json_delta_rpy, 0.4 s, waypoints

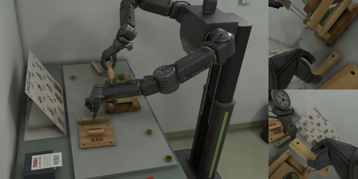R 526 -41 1080, -3 -2 -100, 100 1 -3, 17, tips 13 25 104, 20 55 105, 5 54 105, -8 36 47, -18 35 43. L 630 98 911, 19 0 -98, 0 100 0, 43, tips 12 -11 105, 20 -67 106, 5 -66 106, -8 -34 55, -18 -33 50. Base. Camera 770 1274 1788, -24 -82 -53, -97 25 5

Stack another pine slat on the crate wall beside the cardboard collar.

{"right": {"position": {"x": -0.1, "y": 0.3, "z": -13.7}, "rotation": {"roll": -0.1, "pitch": -0.2, "yaw": 0.0}, "grip": 0.03, "thumb": {"thumb_x": 1.1, "thumb_y": 15.2, "thumb_z": -4.7}, "index": {"index_x": -1.4, "index_y": -6.5, "index_z": -1.5}, "middle": {"middle_x": 0.1, "middle_y": -8.5, "middle_z": -2.9}, "ring": {"ring_x": -0.1, "ring_y": 0.2, "ring_z": -0.1}, "little": {"little_x": 0.3, "little_y": 0.0, "little_z": 0.0}}, "left": {"position": {"x": -0.1, "y": -0.1, "z": 0.0}, "grip": 0.43, "thumb": {"thumb_x": 1.0, "thumb_y": -5.4, "thumb_z": -1.0}, "index": {"index_x": 0.0, "index_y": 6.2, "index_z": -1.0}, "middle": {"middle_x": 0.0, "middle_y": 5.4, "middle_z": -1.0}, "ring": {"ring_x": 0.0, "ring_y": 0.0, "ring_z": -0.2}, "little": {"little_x": 0.3, "little_y": -0.8, "little_z": -0.2}}, "base": {"forward": 0.1, "left": 0.1, "turn_left": 0.0}}
